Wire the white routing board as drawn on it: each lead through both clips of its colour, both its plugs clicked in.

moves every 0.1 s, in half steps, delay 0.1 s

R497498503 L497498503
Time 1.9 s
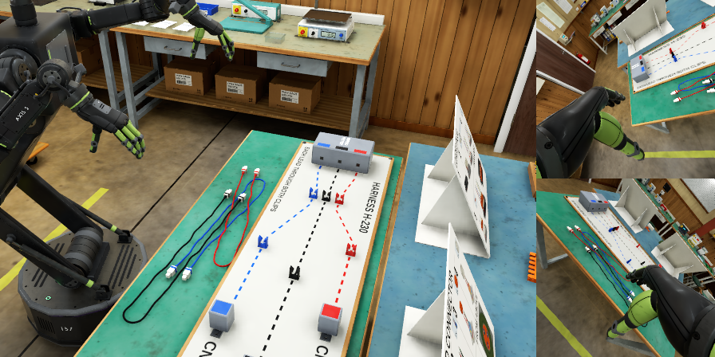C534 R408654508501600500600499499096t515488623i521606624m504606625r487607622l472604602e329655489 L457636620500600501400500502096t515512623i521394624m504394625r487393622l472396602e401617685

Lm500502500
Li498500500m500519499r500511501l500502501
R498496501 Li496500500m500544485r500542494l502524507
Li495500500m501554462r502563467l506554496
Lm502539457r503549448l507560468
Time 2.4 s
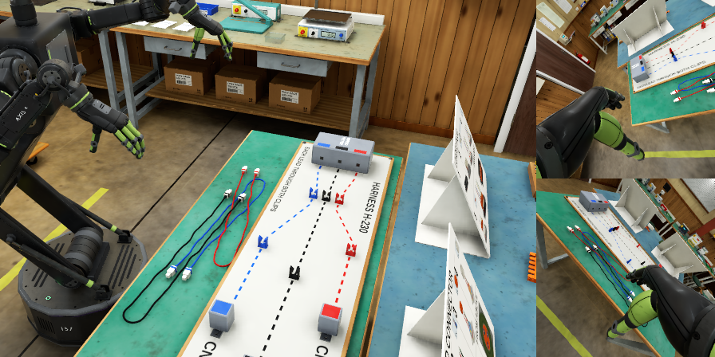C534 R408654508501600500600499499096t515488623i521606624m504606625r487607622l472604602e329655489 L457636620500600501400500502085t515512623i518395624m504430616r487425619l473413608e401617685

Li498500500m502516471r502521458l505536455
Lm501504488l501510466
Lm500501494
Lm500500495r500500498l500499495
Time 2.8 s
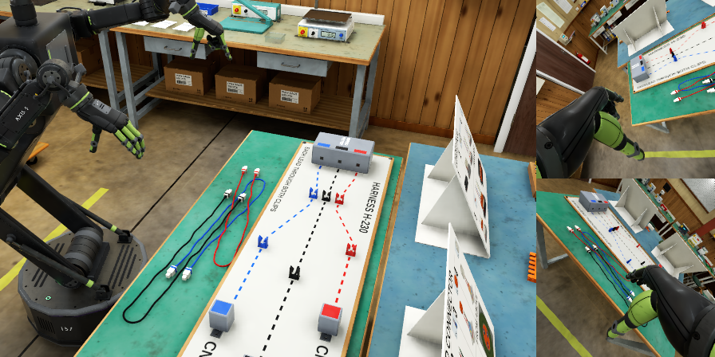C534 R408654508501600500600499499096t515488623i521606624m504606625r487607622l472604602e329655489 L457636620500600501400500502072t515512623i515395624m506456579r490460571l479462566e401617685

Rm500498500 Lm500500497r500500498l500499497
Ri498500500m500481499r500489501l500498501 Lr500500498l501500498
Ri496500500m500456485r500458494l502476507 Lr500500498l501500499
Ri495500500m502446462r502437467l506446496
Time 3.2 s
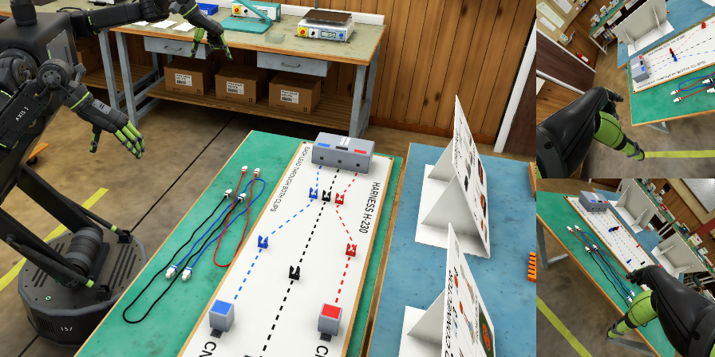C534 R408654508501600500600499499096t515488623i521606624m504600625r487604622l472604603e329655489 L457636620500600501400500502072t515512623i515394624m506456575r490461568l478461560e401617685

Rm502461457r503451448l507440468
Ri498500500m502484471r502479458l505464455 Lr500499499
Rl501490466
Rm500499494
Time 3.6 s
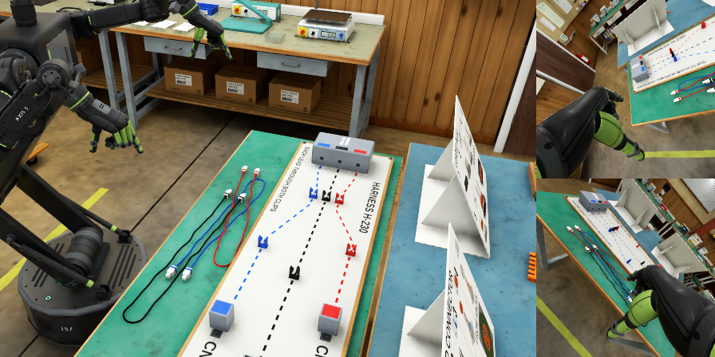C534 R408654508501600500600499499071t515488623i516605624m506544580r490539572l479538569e329655489 L457636620500600501400500502072t515512623i515394624m506456575r490460567l479461560e401617685

Rm500500495r500500498l500502495
Rr500500498l500501497 B502499499
Rr500500498l501500498 B508495496
Rr500500498 B516491491
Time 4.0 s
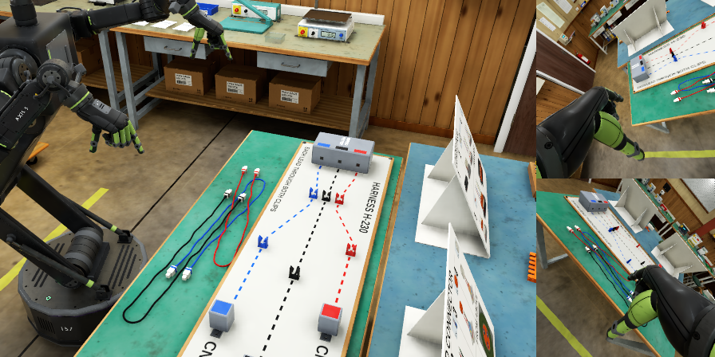C534 R408654508501600500600499499072t515488623i515606624m506544574r490539569l478539560e330655488 L457636620500600501400500502072t515512623i515394624m506456574r490460567l479461560e402617683

B524486487
B532482484
Rr500501499 B539478481
B544474477
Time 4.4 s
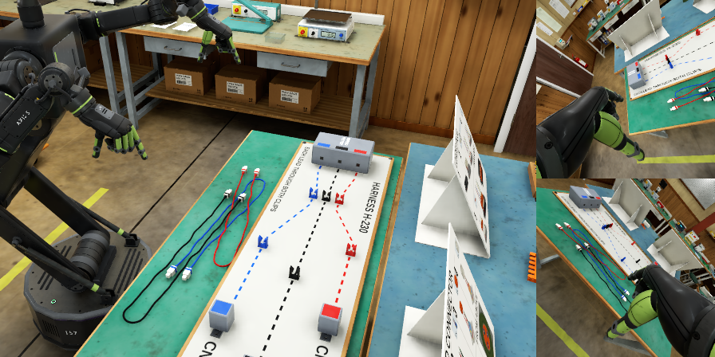C534 R413654499501600500600499495072t515488623i515606624m506544574r490539567l479539560e335655483 L466636609500600501400500506072t515512623i515394624m506456574r490460567l479461560e413617675

B548472474
B551470473
B554468471
B555467471
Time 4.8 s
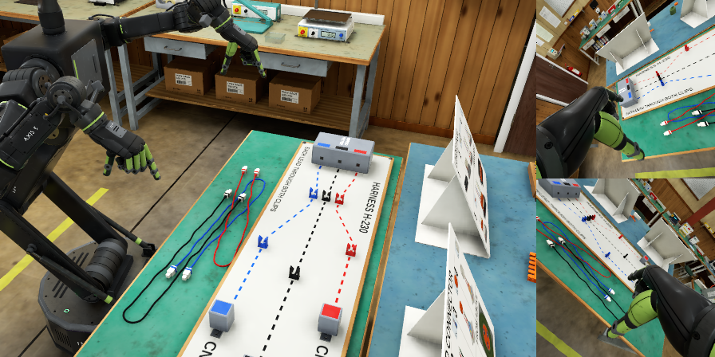C534 R426654475501600500599499486072t515488623i515606624m506544574r490540567l479539560e347655464 L489637581500600501401500514072t515512623i515394624m506456574r490460567l479461560e445617648

B555467471
B554468471
B553469472
B549471474
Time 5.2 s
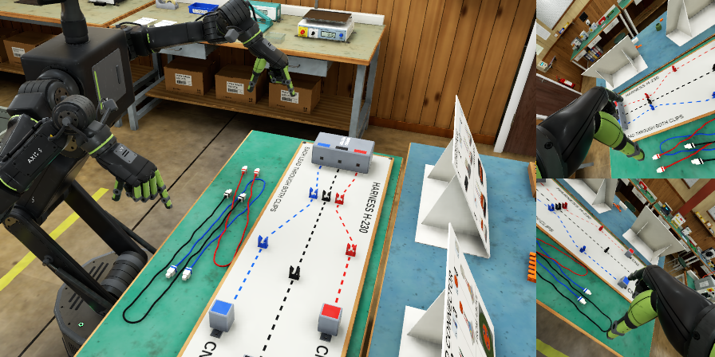C534 R437655450501600500597499477072t515488623i515606624m506544574r490540567l479539560e357656447 L508637549500600501403500523072t515512623i515394624m506456574r490460567l479461560e470617621

B544474477
R496496506 B539477479
B533481482
B526485486
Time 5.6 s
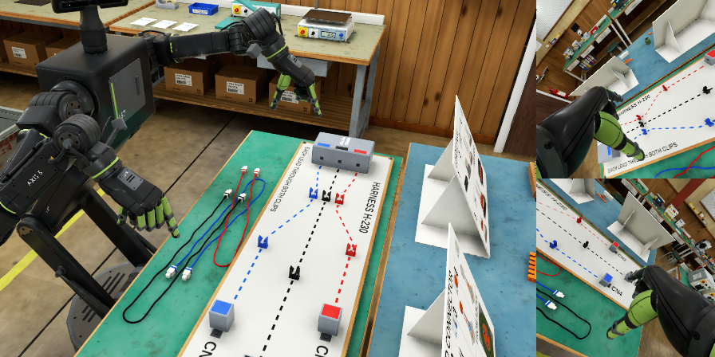C534 R443655432501600500596499471072t515488623i515606624m506544574r490540567l479539560e362656436 L521637527500600501404500529072t515512623i515394624m506456574r490460567l479461560e484617605

B519490491
B511494495
hold
hold
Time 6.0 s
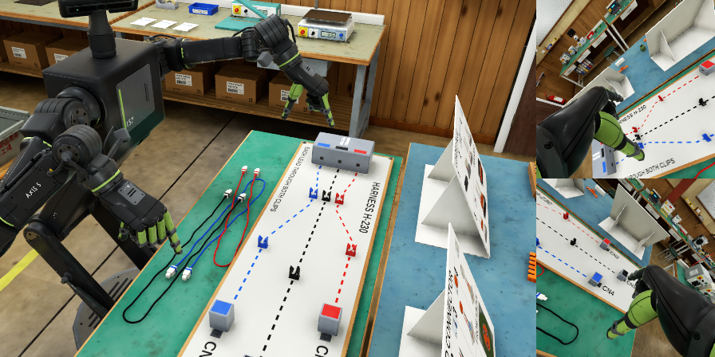C534 R446655423501600500595499468072t515488623i515606624m506544574r490540567l479539560e365656429 L526637515500600501405500532072t515512623i515394624m506456574r490460567l479461560e492617594

hold
hold
hold
hold
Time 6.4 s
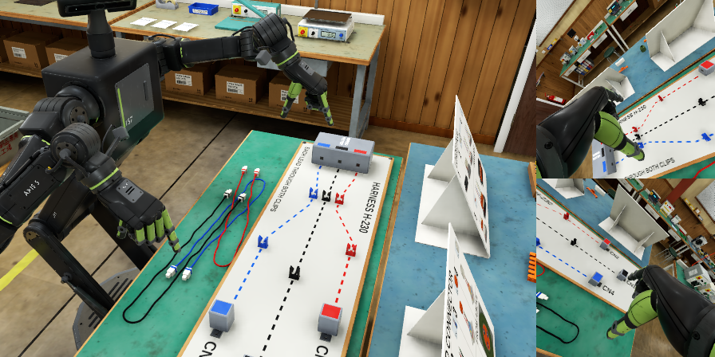C534 R445654423501600500595499468072t515488623i515606624m506544574r490540567l479539560e365655429 L526636515500600501405500532072t515512623i515394624m506456574r490460567l479461560e492617594

hold
hold
hold
hold
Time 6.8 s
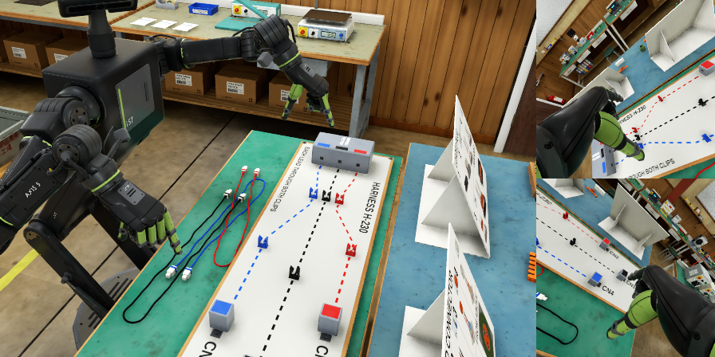C534 R445654423501600500595499468072t515488623i515606624m506544574r490540567l479539560e365655429 L526637515500600501405500532072t515512623i515394624m506456574r490460567l479461560e492617594

R503502514500490500500t500509502i500492502 L502506516t500491502i500509502
R506506528497480499500t500512502i500489502 L508516533t500488502i500511502
R511510547495468498500t500513501i500487501 L514526557t500487501i500514501
R517514564495454498500t500510500i500489500 L519536576t500490500i500511500
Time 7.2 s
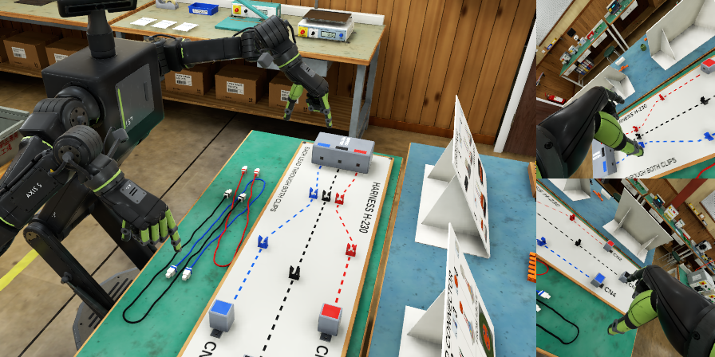C534 R446655425501600499597499475060t515496625i515598626m506544574r490540567l479539560e365656429 L527638518500600501405500532060t515504625i515403626m506456574r490460567l479461560e493619597

R519520576495444498500t500509499i500490499 L522544592t500491499i500510499
R521522582495438498500t500510500i500489500 L525550599t500490500i500510500
R522524586494436496500t500511500i500488500 L525552599t500489500i500512500e491536599
R522524584494434496500t500511500i500488500 L525550599500500500500t500489500i500512500
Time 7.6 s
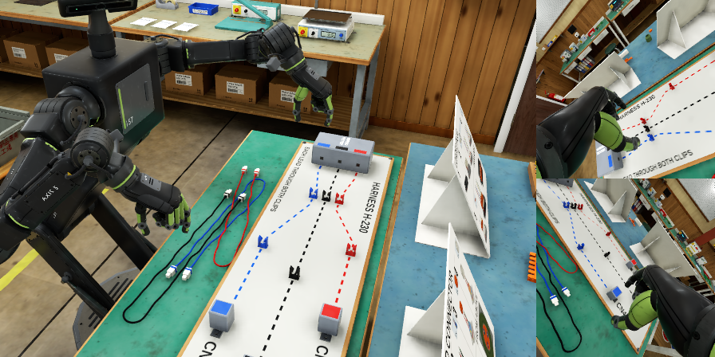C534 R451661443504600495597497522037t515510625i515581625m506544574r490540567l479539560e368659430 L532650540500600501405500532037t515490625i515419625m506456574r490460567l479461560e494629621

R520524584495434498500t500509500i500495500 L525550599t500491500i500505500
R522522584494436496500t500508500i500495500 L525550599t500496500i500502500
R522524586496436495500t500507498i500489498m500500499r500500499l500500499 L526552601t501493499i501511498m500500499r500500498l500500499
R522524586495436498500t500503500i500497500m501500500l500501500 L526552601t500497500i500503500m500499500r500500499l500500499e461520582
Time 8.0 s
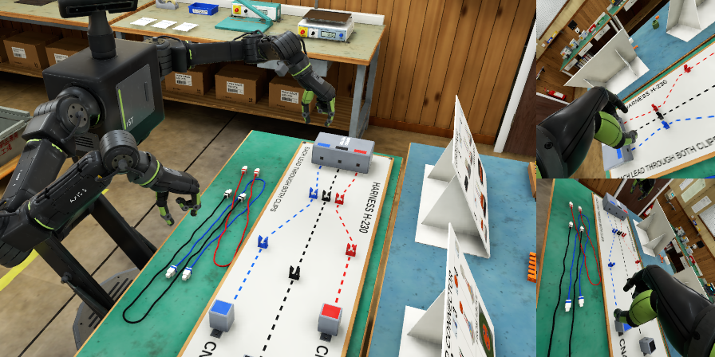C534 R456667461510599493575497566021t515522625i516572625m506544574r490540567l479539560e378662430 L538662561500600501405500532023t515480625i516427625m506457574r490460566l479461560e488637640

R522524584495436498500t501512498i501489498m500500499r500500498l500500499 L523552600t501489498i501511498m500500499r500500499
R521524582494434496500t500499501i500504501m500500501r500501500l500500501 L523552600t501476493i502521493m500500497r500500497l500500498
R519524582498434494500r500500501 L525550599t499502500i499496500m500500501r500500501l500500501
R519524582502436493500i499506501r500500501 L524550597i498488503
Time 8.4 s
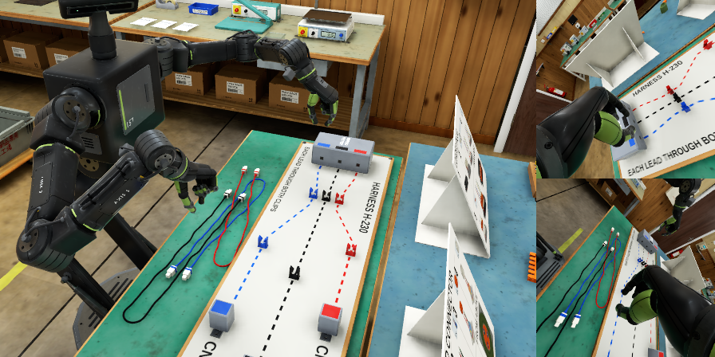C534 R462672480515599495533500594012t516528624i516566625m506544574r490540566l479539560e397669435 L544674584500600501405500533000t516462621i517446621m506456572r490460564l479461558e478641656

R521524582504436492500 L521546588m500500502
R522524579504436494500 L516538575
R522524579504436494500e570504541 L513526553
R520524578504436492500e567494540 L507516531i500499500
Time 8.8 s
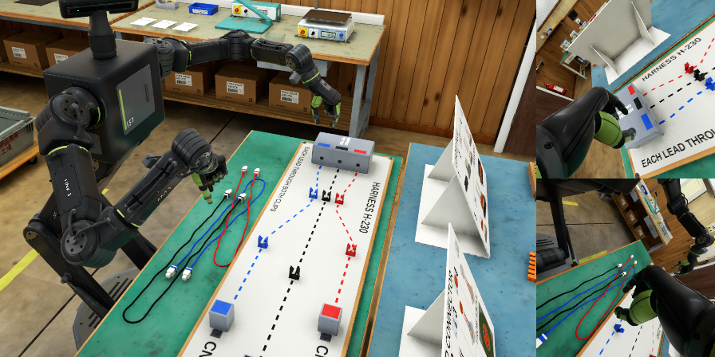C534 R466677496519598505490497599018t515524625i515570625m506544575r490540566l479539560e410674442 L548683601500600500405500532018t515476624i515431625m506456575r490460566l479461560e472642663

R520526578504436492500e569488539 L501506515
R521526577504436492500e574488546
R523524575504436492500e573480550 L497496499
R520524574504436492500e571470551
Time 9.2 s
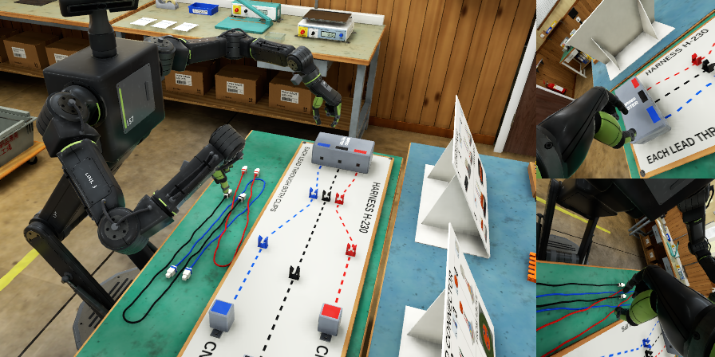C534 R472683514519597516444497583018t515524625i515570625m506544575r490540566l479539560e426671451 L549685605500600500405500532019t515477624i515430626m506456574r490460566l479461560e470642665

R518526568504438492500e568460546
R515528560504442492500e560464549 L497498499498500501500
R516534556502460495500e544486552
R513542555501482497500e530498547
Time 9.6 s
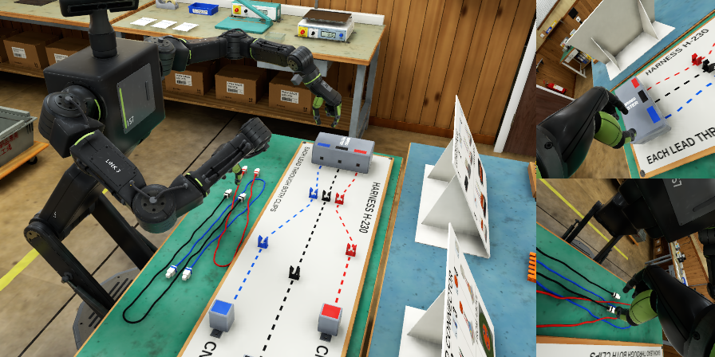C534 R476690530513595527412499548018t515524625i515570625m506544575r490540566l479539560e441664462 L549686605500600500405500532019t515477624i515430626m506456574r490460566l479461560e470642665

R511554549501494497500e519502536
R510560541e512510534
R506550530e506516530
R503534520
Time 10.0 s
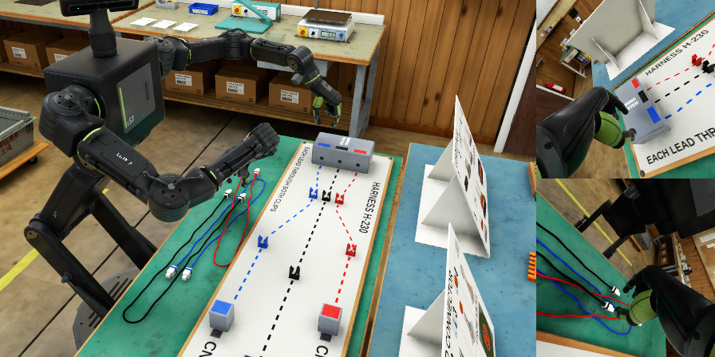C534 R480703543512595528408500540018t515524625i515570625m506544575r490540566l479539560e446666473 L549685605500600500405500532019t515477624i515430626m506456574r490460566l479461560e470641665

R501516508
hold
R497498499500500500500
hold
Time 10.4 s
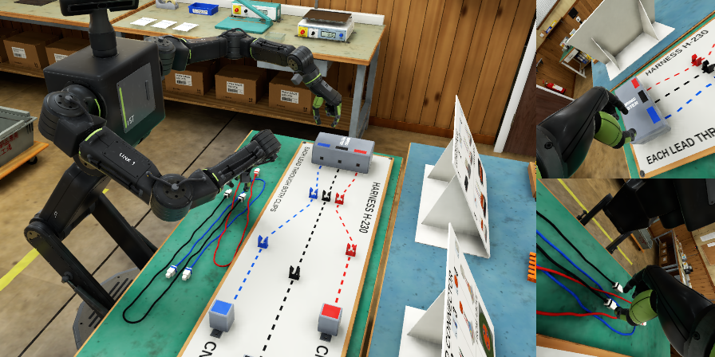C534 R480707545512595528408500540018t515524625i515570625m506544575r490540566l479539560e446667474 L549685605500600500405500532019t515477624i515430626m506456574r490460566l479461560e470641665

L497496499
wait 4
R495496498 L495494498
R495494498
hold
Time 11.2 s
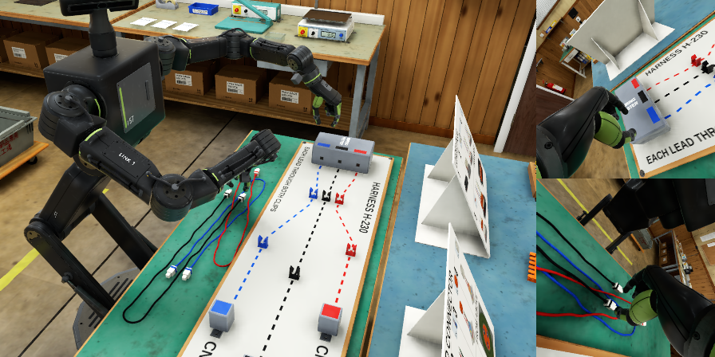C534 R480706545512595528408500540018t515524625i515570625m506544575r490540566l479539560e446667474 L549685605500600499405500532019t515477624i515430626m506456574r490460566l479461560e470641665

hold
hold
R502510495t500506500i500495500
R505522492
R505528490t500503499i500498499l500500499
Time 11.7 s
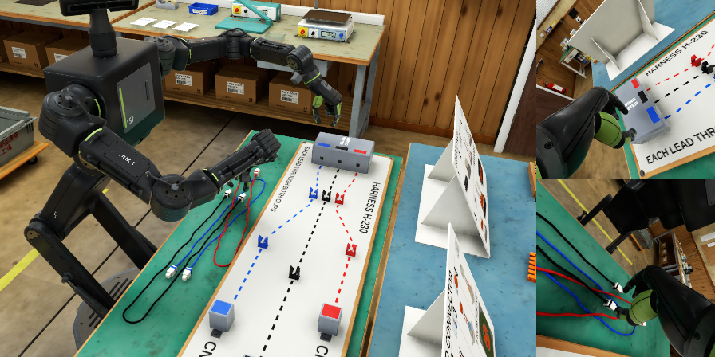C534 R480707544512595528408500540016t515525625i515569626m506544575r490540566l479539560e445667474 L549685605500600499405500532019t515477624i515430626m506456574r490460566l479461560e470641665

R503526490t500507498i500494498m500500499r500500499
R500526494t499500500i499500500m500500499r500500499
R499522498t500504499i500496499
R498512501t500501501i500499501m500500501r500500501
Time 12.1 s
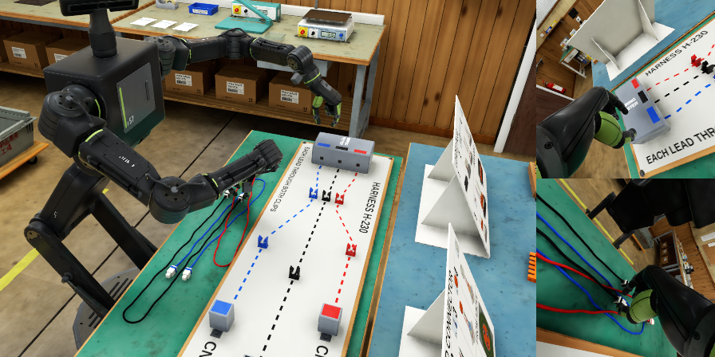C534 R482713542512595528408500540007t515531624i515563624m506544574r490540566l478539559e444669474 L549685605500600500405500532019t515477624i515430626m506456574r490460566l479461560e470641665

R497502499t500503501i500498501
Rt500502501i500498501
Rt500505500i501495500
Rt500506500i501494500
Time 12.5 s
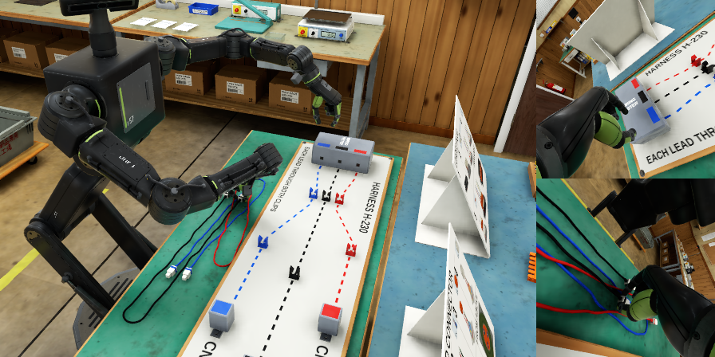C534 R482715543512595528408500540005t515533625i515562626m506544575r490540566l478539559e444670475 L549685605500600499405500532019t515477624i515430626m506456574r490460566l479461560e470641665

Rt500506498i501494498m500500499r500500499
Rt501513495i502488495m500500497r500500497l501500498
Rt502519492i503482492
Rm500500497r500500497l501501497
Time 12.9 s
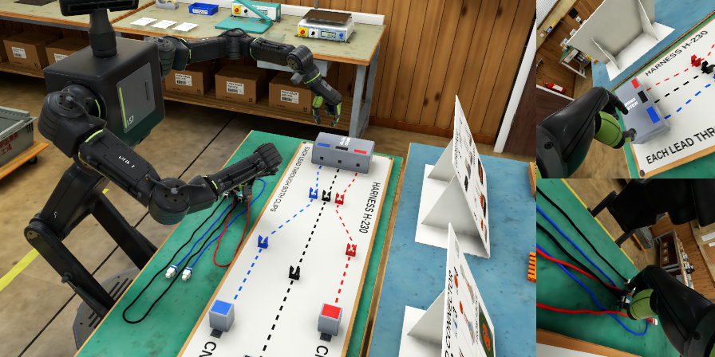C534 R482715542512595528408500540002t515535625i516560625m507544573r490540565l479539559e444670475 L549685605500600500405500532019t515477624i515430626m506456574r490460566l479461560e470641665

Rm500500497r500500497
Rm500500497r500500497l501500498
R497496499m500500497r500500497l500500498
R498482501
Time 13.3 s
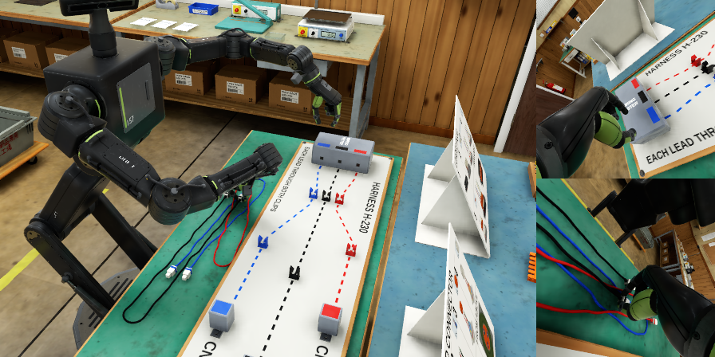C534 R482715543512595528408500540001t515536624i516560625m507544569r490540561l479540555e444670475 L549685605500600500405500532019t515477624i515430626m506456574r490460566l479461560e470641665

R499466498500502500500m500500497r500501497l500500498
R508454493500514500500
R519448487500526500500m500500497r500501498l500501498
R536440481501540497500
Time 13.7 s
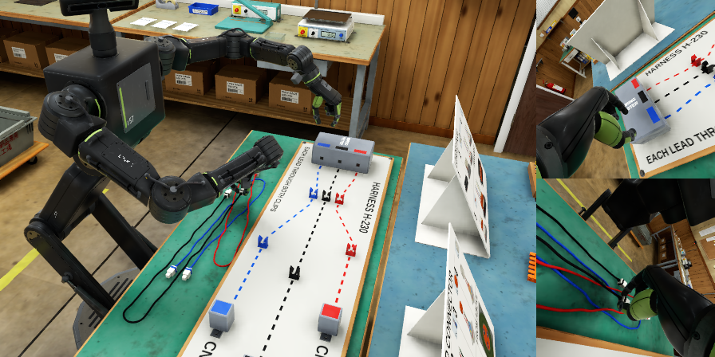C534 R483708542514595527411500546001t515536624i516560625m507544566r490541558l479540553e445668473 L549685605500600499405500532019t515477624i515430626m506456574r490460566l479461560e470641665

R549436472501550496500m500501497r499501498e499470467
R556440467500556494500e495470463
R561444468501562491500r500501499l500501499e492476467
R564446466501564491500e492478471
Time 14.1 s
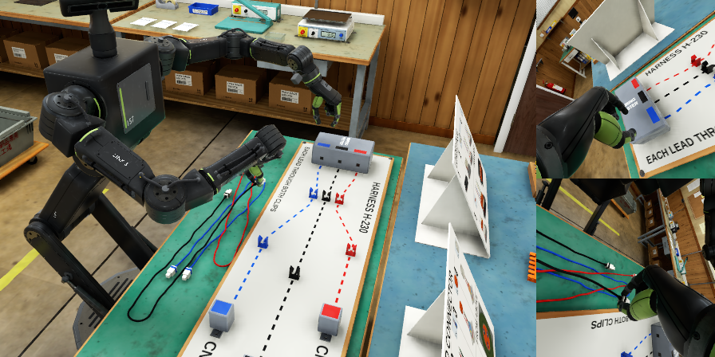C534 R495695535527594519436502577002t515536624i516560625m507545563r490542556l478541552e444662466 L549685605500600500405500532019t515477624i515430626m506456574r490460566l479461560e470642665

R569446462501564491500e496474476
R571444462500564489500
R571444462502564489500
R571446462505564485500
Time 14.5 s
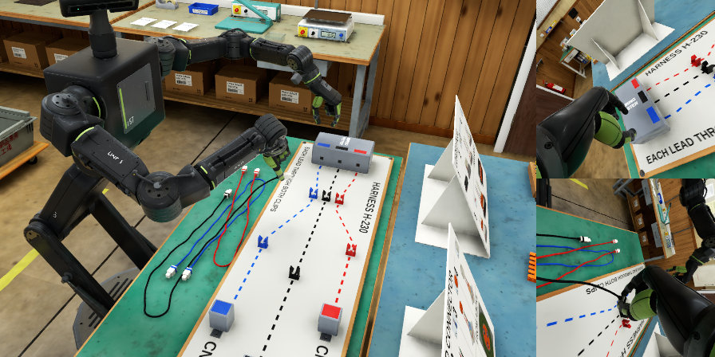C534 R512683527539592504480504598002t515536624i516560625m507545563r490542556l478542551e443657460 L549685605500600500405500532019t515477624i515430626m506456574r490460566l479461560e470642665

R571446462506562481500
R571446462507560478500
R569448462506560476500
R565454462506562476500
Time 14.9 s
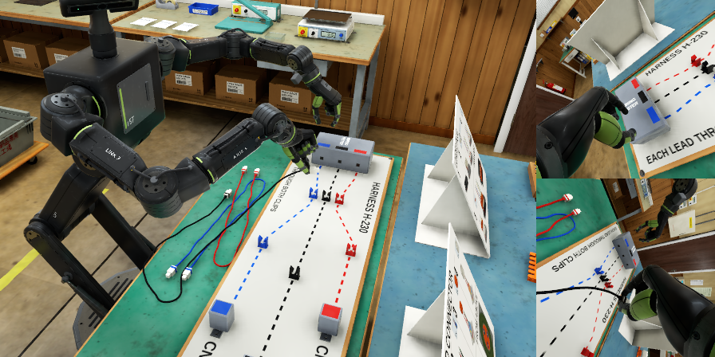C534 R529671518548587488528498596002t515536624i516560625m507545563r490542556l478542551e443652458 L549685605500600500405500532019t515477624i515430626m506456574r490460566l479461560e470642665

R559462462507562478500
R544478457507562485500
R526496448507562491500
R504520441511562500500
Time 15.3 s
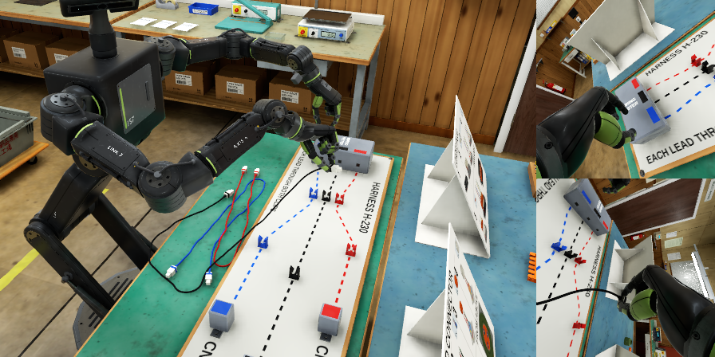C534 R541664508548582469567487573002t515536624i516560625m507545563r490542556l478542551e445650460 L549685605500600499405500532019t515477624i515430626m506456574r490460566l479461560e470642665

R488536436513562508500
R478550432513562512500
R472558429513562512500e491520499
R468562429513564512500
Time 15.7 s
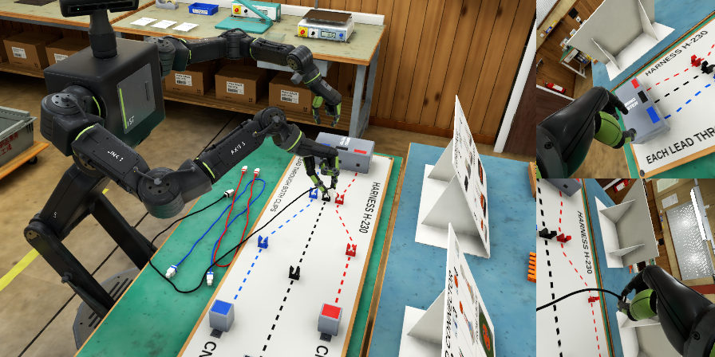C534 R537675492523589461595488527002t515536624i516560625m507545563r490542556l478542551e443655460 L549685605500600499405500532019t515477624i515430626m506456574r490460566l479461560e470641665

R468560429515564512500
R471556430516562514500
R471552430513558512500
R469552431510544509500
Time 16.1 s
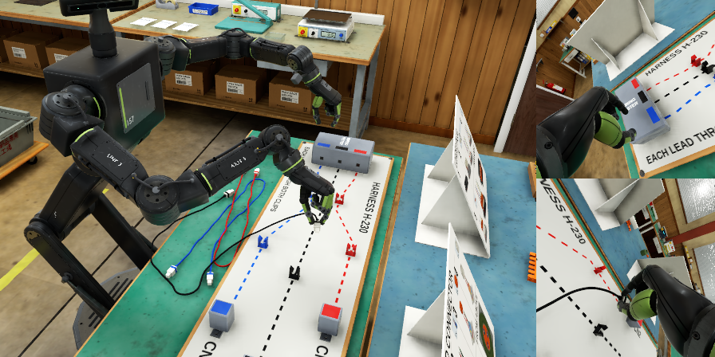C534 R531687478499594466599495485002t515536624i516560625m507545563r490542556l478542551e442659461 L549685605500600499405500532019t515477624i515430626m506456574r490460566l479461560e470641665

R464552428506526506500
R457548428503512503500
R455540435e452516456
R458526455
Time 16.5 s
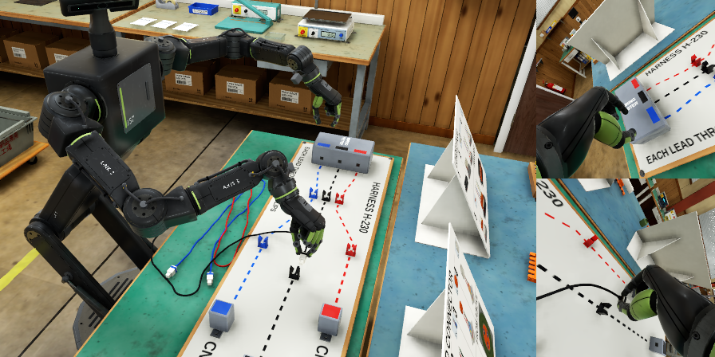C534 R522698463490595471594500467002t515536624i516560625m507545563r490542556l478542551e436664456 L549685605500600500405500532019t515477624i515430626m506456574r490460566l479461560e470641665

R467512478
R482504492
hold
hold
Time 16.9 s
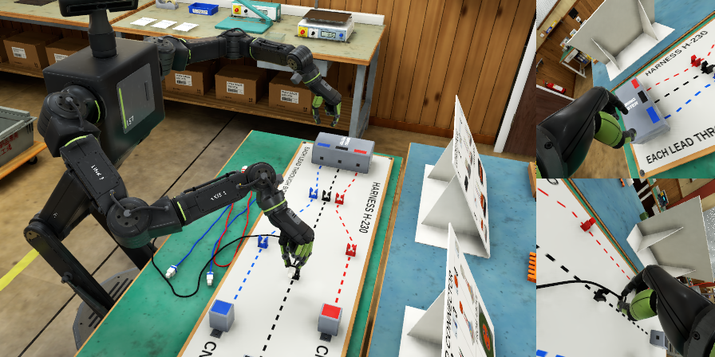C534 R517701458490595471595500468002t515536624i516560625m507545563r490542556l478542551e429666450 L549685605500600500405500532019t515477624i515430626m506456574r490460566l479461560e470641665

hold
hold
R497502503482504504500
R499506509465508508500
R500508513457510511500
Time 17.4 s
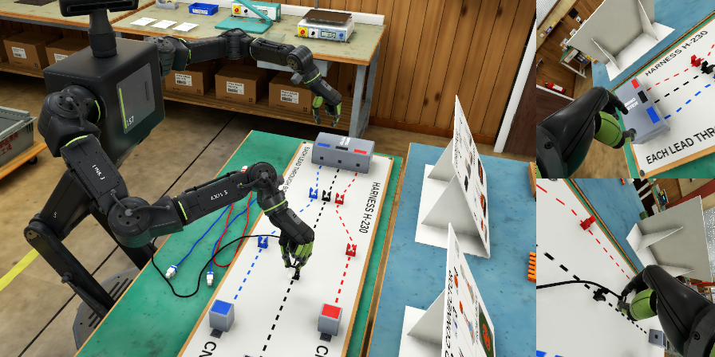C534 R517702458488593466594500466002t515536624i516560625m507545563r490542556l478542551e430666451 L549685605500600500405500532019t515477624i515430626m506456574r490460566l479461560e470641665

R500508513455510512500
R500514511459508510500
R500518506469506507500
R497522499482504504500
